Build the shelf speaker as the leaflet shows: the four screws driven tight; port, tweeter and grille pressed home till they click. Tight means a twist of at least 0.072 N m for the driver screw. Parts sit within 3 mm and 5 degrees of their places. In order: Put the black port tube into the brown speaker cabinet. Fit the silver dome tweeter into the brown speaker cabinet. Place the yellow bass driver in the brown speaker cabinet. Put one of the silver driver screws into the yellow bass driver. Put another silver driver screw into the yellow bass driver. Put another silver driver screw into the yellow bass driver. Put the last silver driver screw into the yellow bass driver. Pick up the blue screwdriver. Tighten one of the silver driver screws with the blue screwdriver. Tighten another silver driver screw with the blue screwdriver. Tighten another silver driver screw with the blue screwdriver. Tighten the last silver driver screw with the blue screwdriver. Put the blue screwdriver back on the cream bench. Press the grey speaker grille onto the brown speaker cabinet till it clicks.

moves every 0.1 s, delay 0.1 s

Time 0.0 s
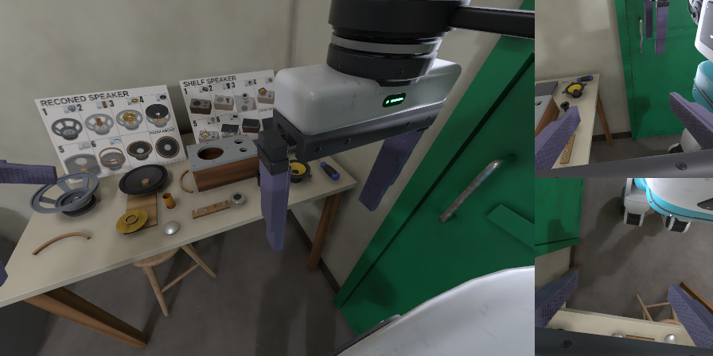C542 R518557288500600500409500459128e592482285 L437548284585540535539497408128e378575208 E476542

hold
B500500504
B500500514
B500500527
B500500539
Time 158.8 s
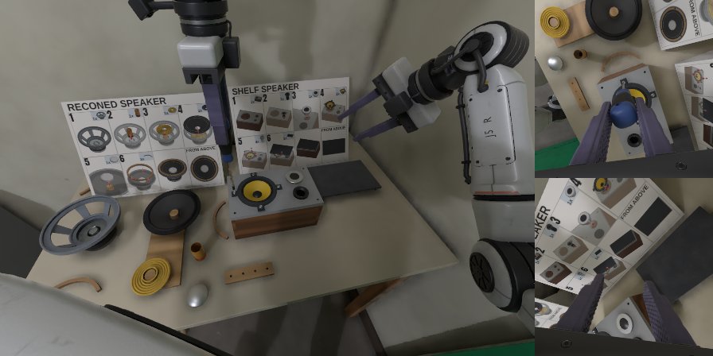C545 R551577366462578551562562451056e580571273 L478564337500600500501500600033e411499302 E518546

L500505500
L500506500500499500500
L500505500
L500504500
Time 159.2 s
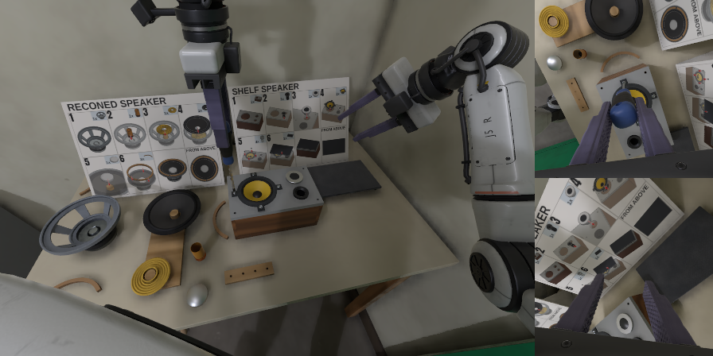C545 R551577366462578551562562451056e580571273 L478566337500600500500500600033e411499302 E518546

L500503500500504500500
L500502500500522500500
L500502500500541500500
L500502500500550500500e499507504
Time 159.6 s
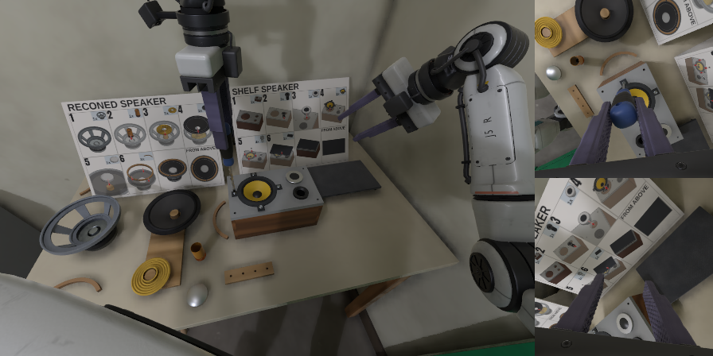C545 R551577366462577551562562451056e580571273 L478567337500600500523500597033e411500303 E518546

L500502500500552500500
L500502500500552500500
L499502500500552500500
L499502500500552500500
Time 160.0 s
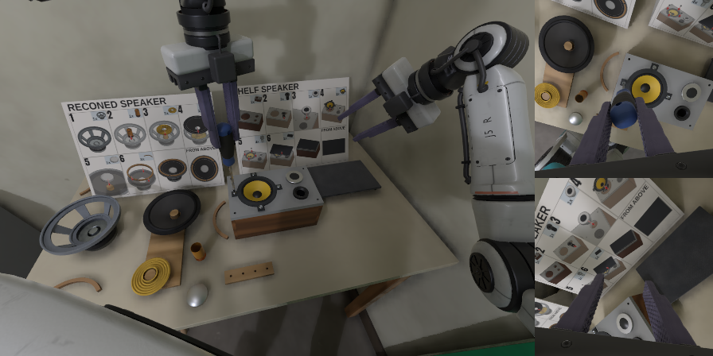C545 R551577366462577551562562451056e580571273 L478567337500600500585500553033e410504305 E518546

L499502500500551500500e499507503
L500502501500551500500
L500502501500552500500
L500502501500552500500
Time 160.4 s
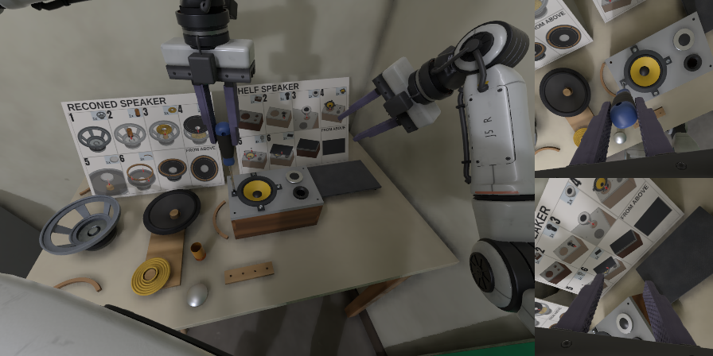C545 R551577366462577551562562451056e580571273 L478567337500600500597500478033e410507306 E518546

L499502500500552500500e499506503
L499502500500552500500
L500502500500552500500
L500502501500552500500
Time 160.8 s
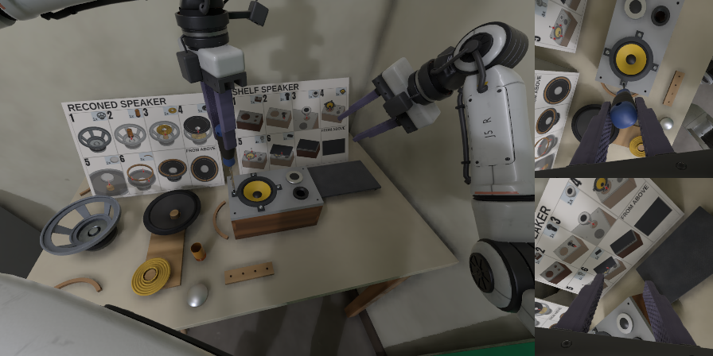C545 R551577366462577551562562451056e580571273 L478567337500600500553500415033e409511308 E518546

L500502501500552500500e500506502
L500502501500551500500
L500502500500551500500
L500502500500552500500
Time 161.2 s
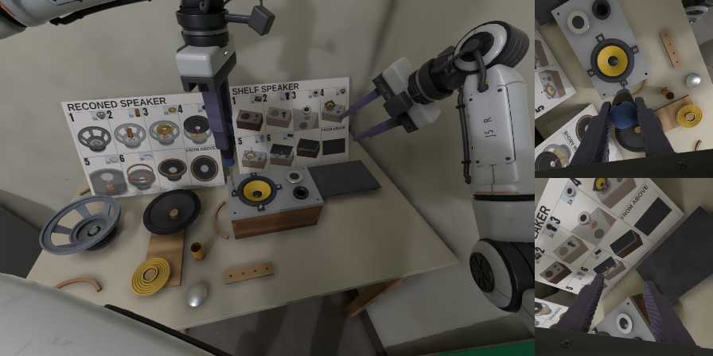C545 R551577366462577551562562451056e580571273 L478567337500600500478500402033e409513309 E518546

L500502500500552500500e500505502
L500502501500552500500
L500502501500552500500
L500502501500552499500
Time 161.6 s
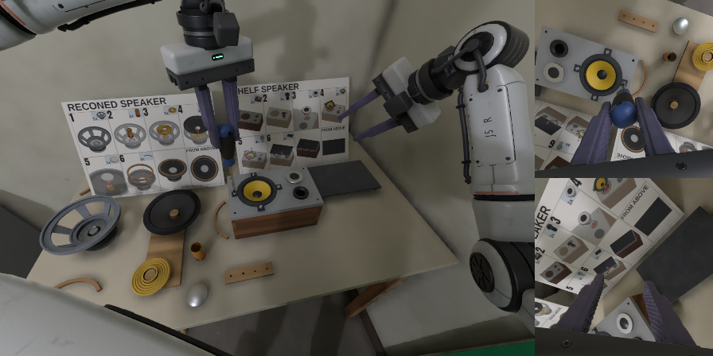C545 R551577366462577551562562451056e580571273 L478567337500600500415500447033e410516310 E518546

L500502500500552499500e499505501
L500502500500552500500
L500502500500552500500
L500502500500551500500
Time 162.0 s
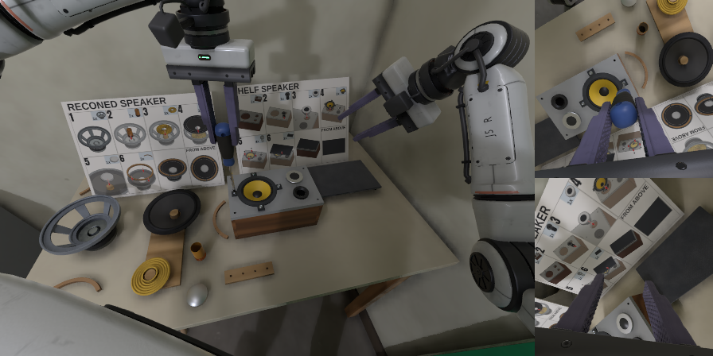C545 R551577366462577551562562451056e580571273 L478567337500600500403500523033e410518311 E518546

L500502500500548500500e500503501
L500502500500530500500
L500502500499511500500
hold
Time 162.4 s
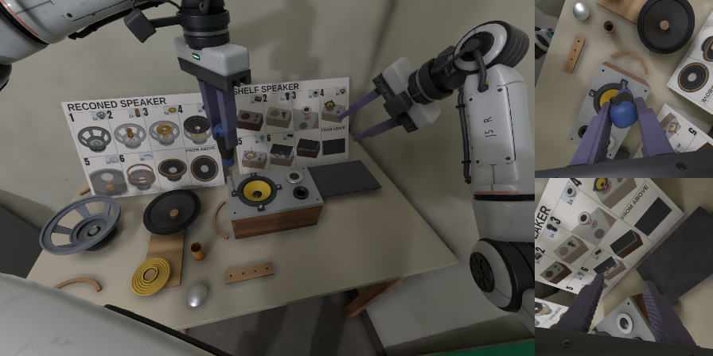C545 R551577366462577551562562451056e580571273 L478567337500600500429500570033e410520312 E518546

hold
L500499500
L500498500500496500500
L500497500500478500500
L500498500500458500500
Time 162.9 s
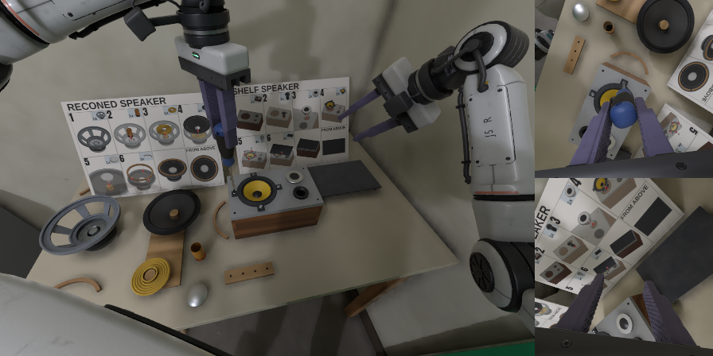C545 R551577366462578551562562451056e580571273 L478567337500600499428500569033e410520311 E518546

L500499500500449500500
L500500500500448500500e498493497
L500500500500448500500
L500499500500448499500
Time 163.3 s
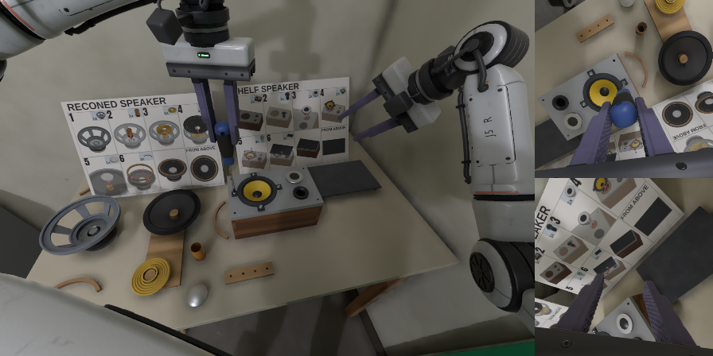C545 R551577366462578551562562451056e580571273 L478567337500600499400500505033e410518311 E518546

L500500500500448499500
L500500500500448500500e499493497
L500500500500448500500
L500499500500448500500
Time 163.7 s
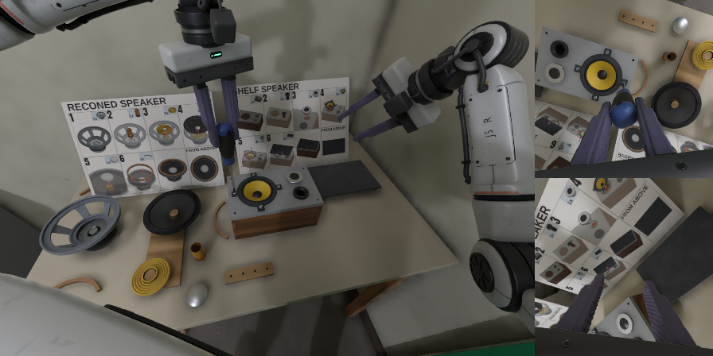C545 R551577366462578551562562451056e580571273 L478567337501600500426500432033e410516310 E518546

L500499500500448500500
L500500500500447500500e501491497
L500500500500447500500
L500500500501448500500
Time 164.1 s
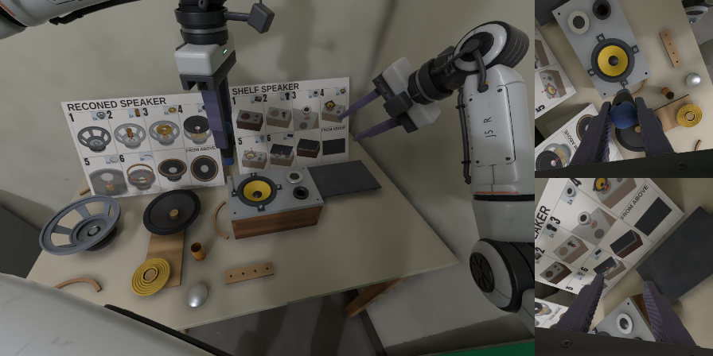C545 R551577366462578551562562451056e580571273 L478567337500600500498500400033e409513308 E518546

L500500500500448500500
L500500500500448500500e501491496
L500499500500448500500
L500499500501448500500
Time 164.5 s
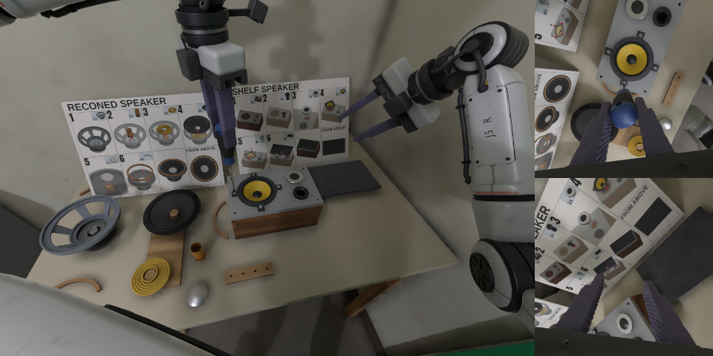C545 R551577366462578551562562451056e580571273 L478567337500600500570500429033e410510307 E518546

L500500500501448500500
L500500500500447500500e502491496
L500500500500447500500
L500499500500448500500
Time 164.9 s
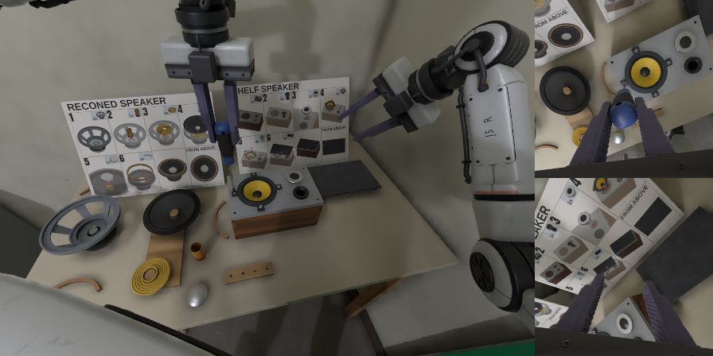C545 R551577366462578551562562451056e580570273 L478566337500600501600500501033e410506306 E518546

L500499500500448500500
L500500500500451500500e502490496
L500503499500470500500
L500504499500493500500
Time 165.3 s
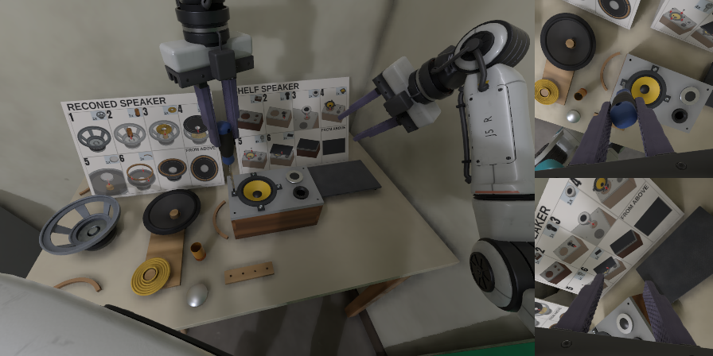C545 R551577366462578551562562451056e580571273 L478567337500600500570500571033e411503304 E518546

L500503500500520500500
L500502501499540500500
L500502501499549500500
L499502500500551500500
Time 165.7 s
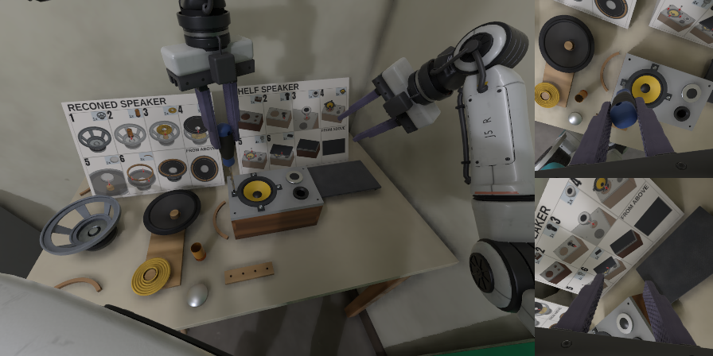C545 R551577366462577551562562451056e580571273 L478567337500600500584500554033e410504305 E518546

L499502500500551500500e498507502
L499502500500551500500
L500502500500551500500
L500502500500550500500
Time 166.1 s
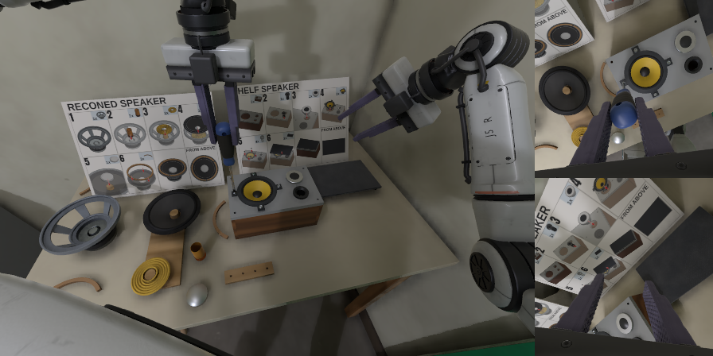C545 R552577366462577551562562451056e580571273 L478567337500600501598500481033e410507306 E518546

L499502501500550500500e499506503
L499502501500551500500
L500502501500551500500
L500502501500551500500
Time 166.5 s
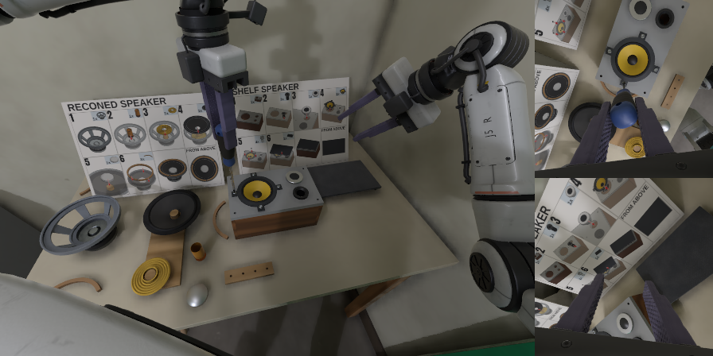C545 R551577366462577551562562451056e580571273 L478567337500600500558500419033e409511308 E518546

L500502500500551500500
L499502500500551500500e499505501
L499502501500551500500
L500502501500551500500
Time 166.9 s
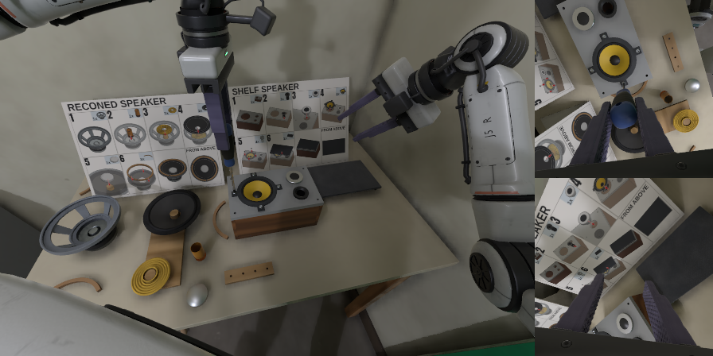C545 R551577366462577551562562451056e580571273 L478567337500600500486500401033e409513309 E518546

L500502501500551500500
L500502500500551500500e499505502
L499502500500550500500
L499502501500550500500
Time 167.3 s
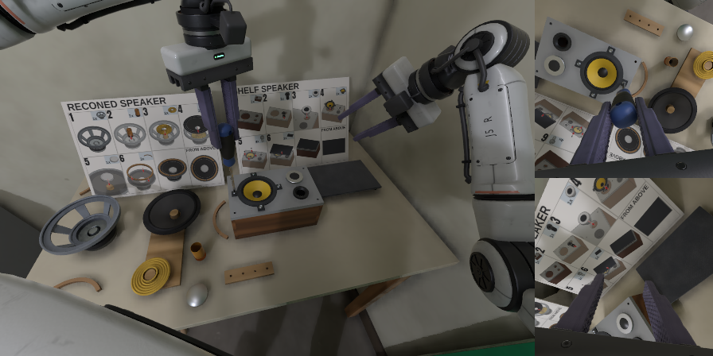C545 R551577366462577551562562451056e580571273 L478567337500600500421500438033e410516310 E518546

L500502501500551500500
L500502501500551500500e500505501
L500502500500551500500
L500502500500551500500
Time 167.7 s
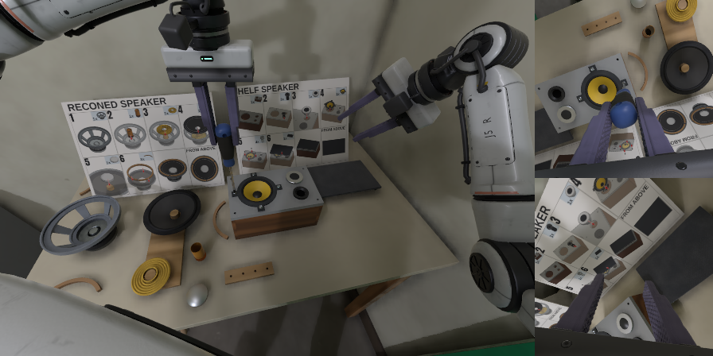C545 R551577366462577551562562451056e580571273 L478567337500600500400500510033e410518311 E518546

L500502500500551500500
L500502501500547500500e499504501
L500502500500529500500
L500502500500510500500
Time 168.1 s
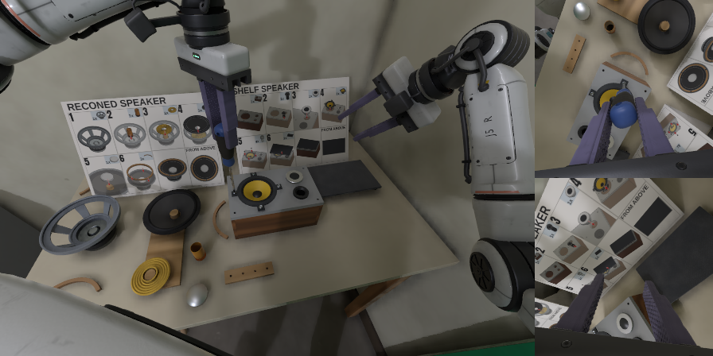C545 R551577366462577551562562451056e580571273 L478567337500600500433500574033e410520312 E518546

hold
hold
L499499501
L499498501500497500500
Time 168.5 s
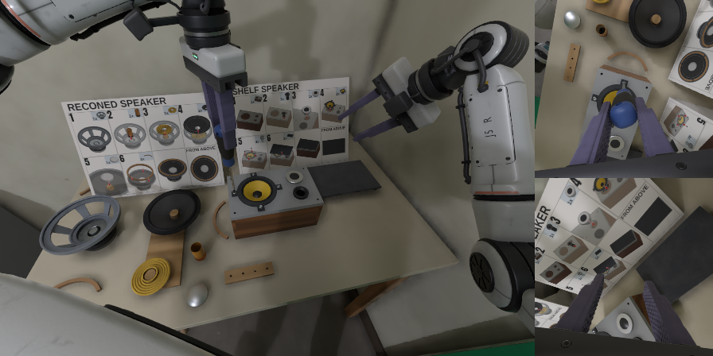C545 R551577366462577551562562451056e580571273 L478567337500600500440500580033e410520312 E518546

L500497500500479500500
L500498500500458500500
L500499500500449500500
L500500500500448500500e498493497
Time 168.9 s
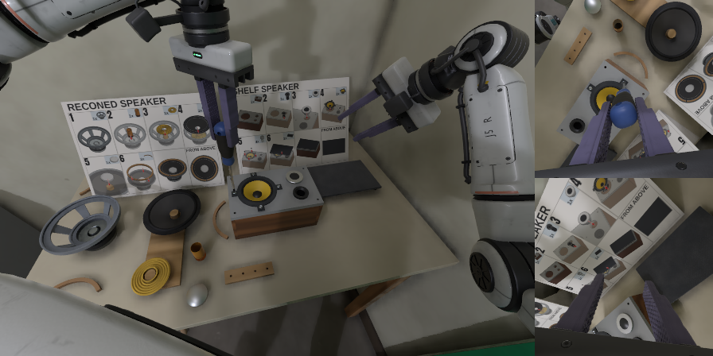C545 R551577366462577551562562451056e580571273 L478567337500600500412500548033e410520311 E518546

L500500500500448499500
L500499500500448499500
L500500500500448500500
L500500500500448500500e500492497
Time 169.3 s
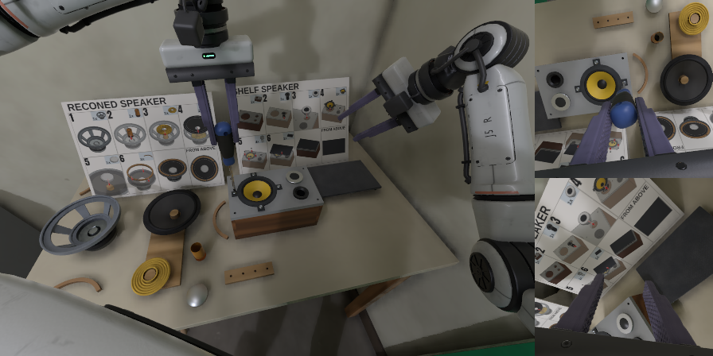C545 R551577366462577551562562451056e580571273 L478567337501600500405501470033e410517310 E518546

L500500500500448500500
L500499500500447500500
L500499500500447500500
L500500500500448499500e498492496
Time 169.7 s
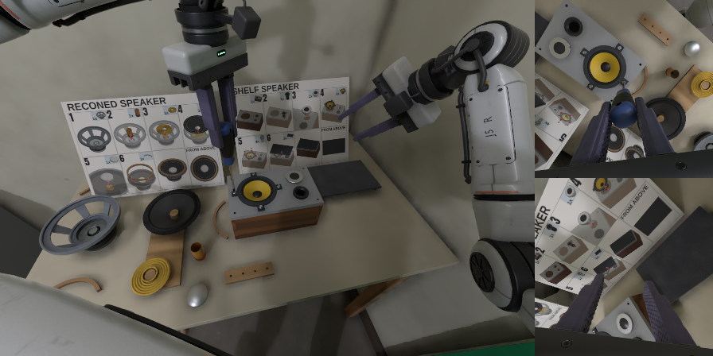C545 R551577366462578551562562451056e580571273 L478566337500600500455500411033e410515309 E518546

L500500500500448500500
L500499500500448500500
L500500500501448500500
L500500500501448500500e500492496
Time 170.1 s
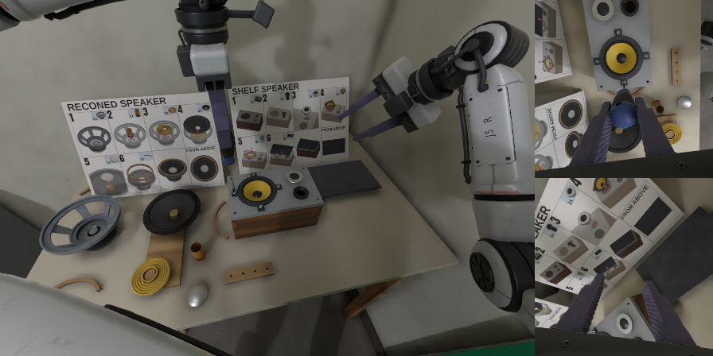C545 R551577366462577551562562451056e580571273 L478567337500600500533500405033e409512308 E518546

L500500500500447500500
L500500500500447500500
L500499500500448500500
L500500500500448500500e501490496
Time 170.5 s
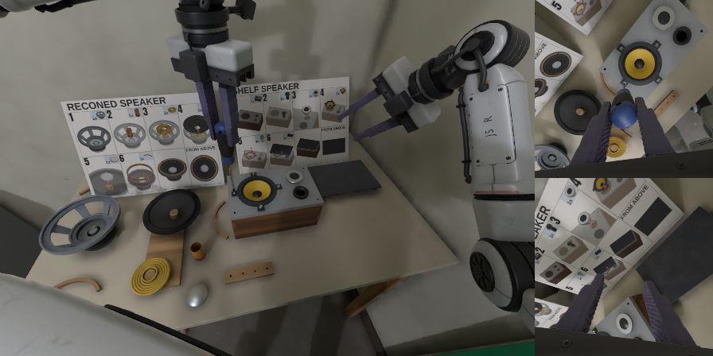C545 R551577366462578551562562451056e580570273 L478567337500600500591500458033e410509307 E518546

L500500500500448500500
L500499499500448500500
L500499500500448500500
L500500500500451500500e502491496
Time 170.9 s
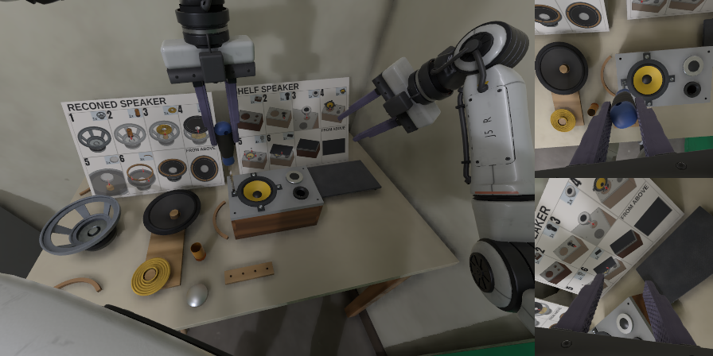C545 R551577366462578551562562451056e580571273 L478567337500600500593500536033e410505305 E518546

L500502500500470500500
L500504500500493501500
L500503500500521500500
L500502500500542500500
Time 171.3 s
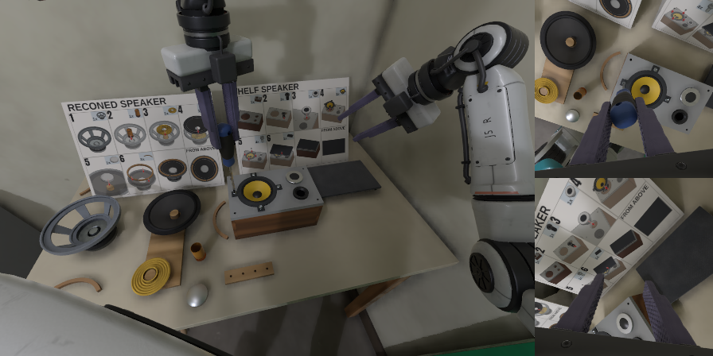C545 R551577366462577551562562451056e580571273 L478568337500600500578500562033e411503304 E518546

L500502500500551500500
L499502500500553500500e498508503
L499502500500553500500
L499502500500553500500
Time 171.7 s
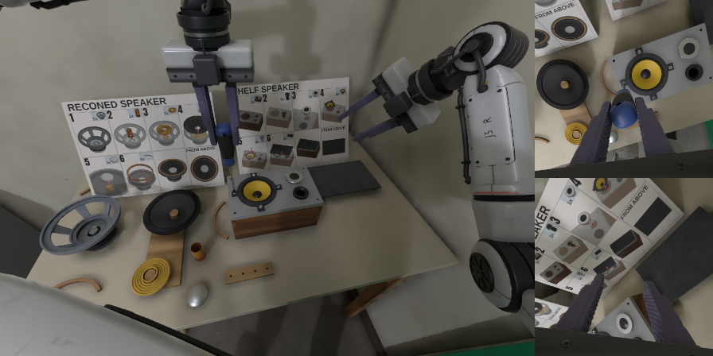C545 R551577366462577551562562451056e580571273 L478567337500600501600500491033e410507306 E518546

L500502501500554500500
L500502501500554501500e500506503
L500502501500553500500
L499502500500553500500
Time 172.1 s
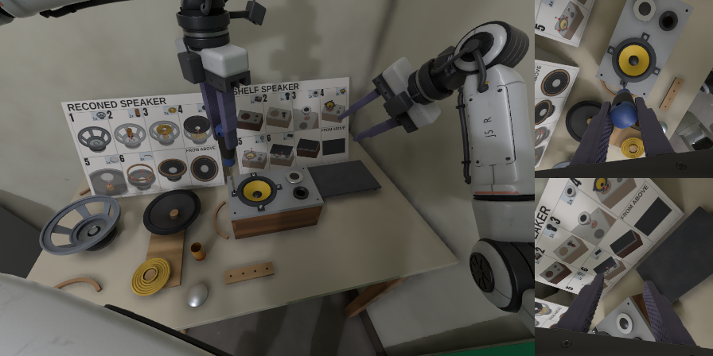C545 R551577366462577551562562451056e580571273 L478568337500600500562500422033e409510307 E518546

L499502500500553500500
L500502501500553500500e499506502
L500502501500553500500
L500502501500553500500
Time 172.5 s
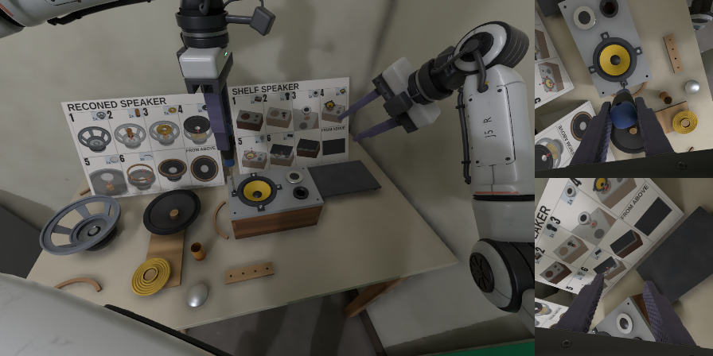C545 R551577366462577551562562451056e580571273 L478568337500600500487500401033e409513309 E518546

L500502500500553500500
L500502500500553500500e499504501
L500502500500554500500
L500502501500554500500
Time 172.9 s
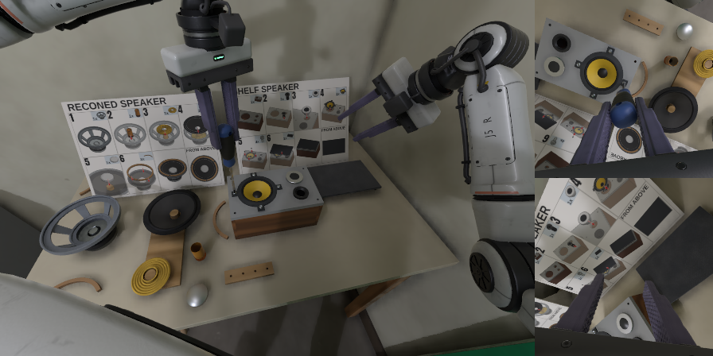C545 R551577366462577551562562451056e580571273 L478568337500600500420500440033e410515310 E518546

L499502501500553500500
L499502501500553500500
L500502500500553500500e499505501
L500502500500553500500
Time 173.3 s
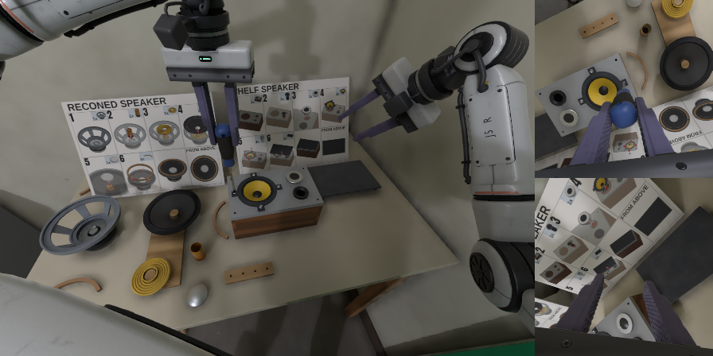C545 R551577366462577551562562451056e580571273 L478568337500600500401500517033e410519311 E518546

L500502501500553500500
L500502501500550500500
L500502500500531500500
L500502500500511500500
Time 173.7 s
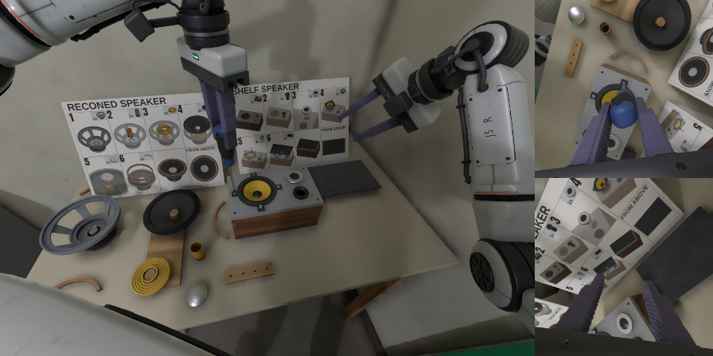C545 R551577366462577551562562451056e580571273 L478568337500600500438500578033e410521312 E518546

hold
hold
L500499500
L500498500500496500500
L500497500500478500500e499494498
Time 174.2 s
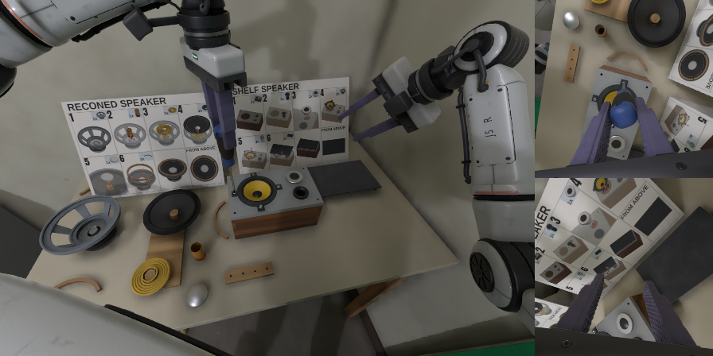C545 R551577366462577551562562451056e580571273 L478567337500600500441500581033e411521312 E518546

L500498500500458500500
L500499500500449500500
L500500500500448499500e498494497
L500500500500448499500
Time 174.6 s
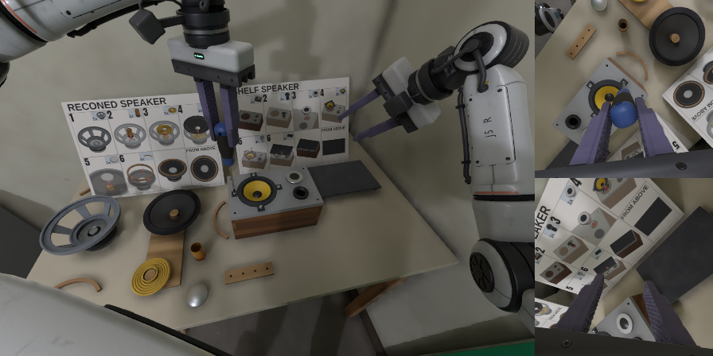C545 R551577366462577551562562451056e580571273 L478567337500600500408500540033e410519311 E518546

L500499500500448500500
L500500500500448500500
L500500500500448500500e499493497
L500500500500448500500
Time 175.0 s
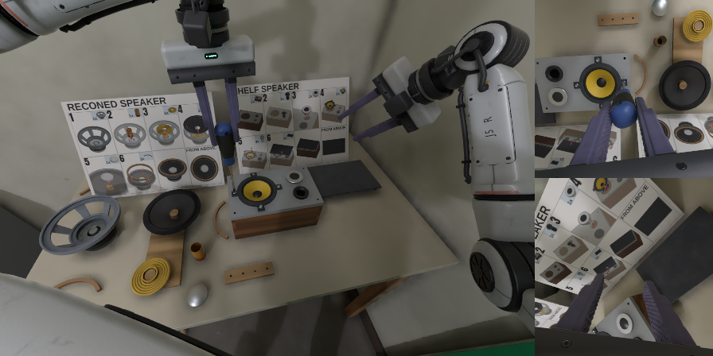C545 R551577366462578551562562451056e580571273 L478567337500600500408500462033e410517310 E518546

L500499500500448499500
L500499500500447499500e498494497
L500500500500447500500
L500500500500448500500
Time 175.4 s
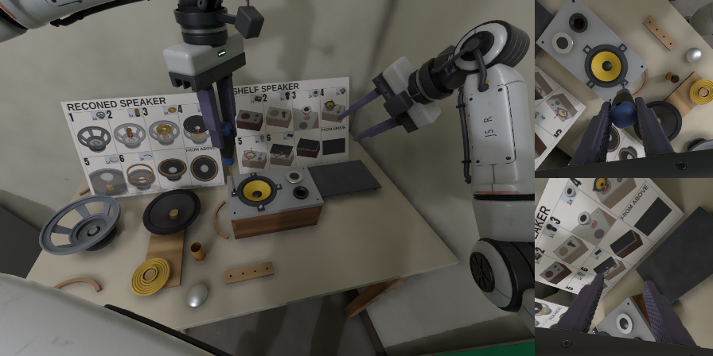C545 R551577366462578551562562451056e580570273 L478567337501600500463500407033e409514309 E518546

L500500500500448500500e499492496
L500500500500448500500
L500499500500448500500
L500499500500448500500
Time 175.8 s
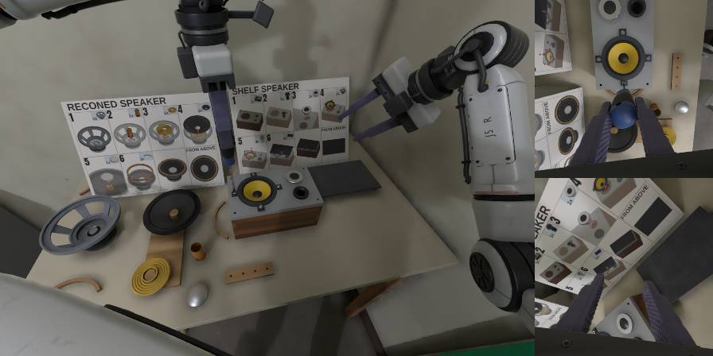C545 R551577366462578551562562451056e580571273 L478567337500600500541500409033e409511308 E518546

L500500500500447500500e501491496
L500500500500447500500
L500499500501448500500
L500500500500448500500
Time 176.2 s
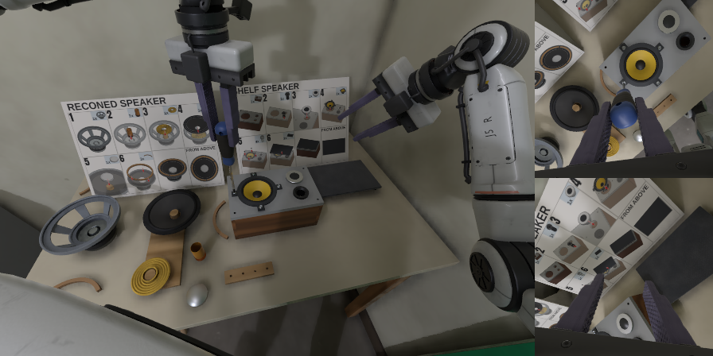C545 R551577366462578551562562451056e580571273 L478567337500600500594500467033e410507306 E518546

L500500500500448500500e503490496
L500500500500448500500
L500500500500451500500
L500502500500470500500
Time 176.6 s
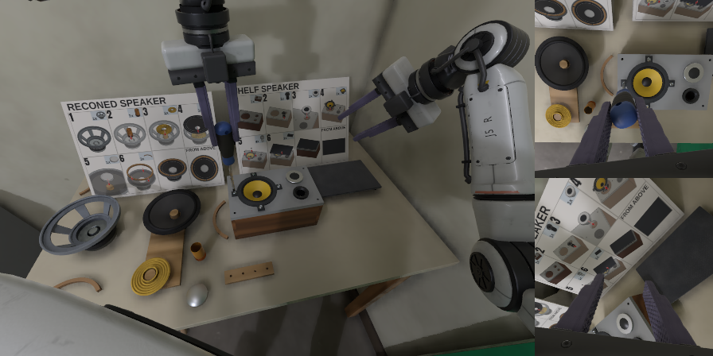C545 R551577366462578551562562451056e580570273 L478567337500600501590500544033e410504304 E518546

L500503500500493500500
L500503500500521501500
L500502500500542500500
L499502500500551500500e498507503
